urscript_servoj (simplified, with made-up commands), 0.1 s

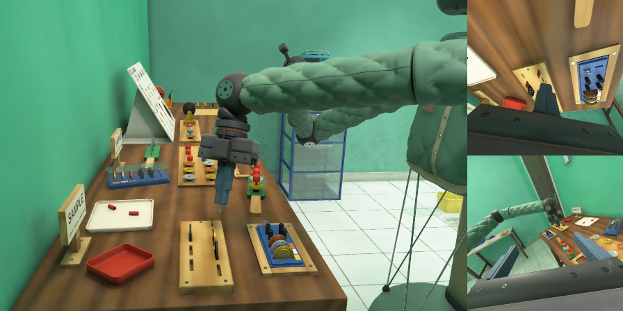R joints 37 47 -22 139 -98 43 11, 595 -92 260, 38 92 -7, 90 -39 -19, 110. L joints 108 50 -113 97 -99 84 -77, 855 374 74, 18 28 -94, -83 56 1, 0. Torso joints 481. Base. Camera 961 1151 383, -16 -95 -27, -99 16 2
right: servoj([0.6372, 0.8231, -0.3756, 2.4173, -1.7071, 0.7529, 0.1837])
right: rq_move(0)
left: servoj([1.8924, 0.8692, -1.9703, 1.7015, -1.7292, 1.4714, -1.3402])
left: rq_move(255)
set_torso([0.481])
set_base([0.000, 0.000, 0.0000])

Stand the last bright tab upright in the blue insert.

left: servoj([1.9045, 0.9572, -1.9603, 1.8114, -1.7593, 1.4083, -1.5636])
set_base([0.000, 0.000, 0.0003])
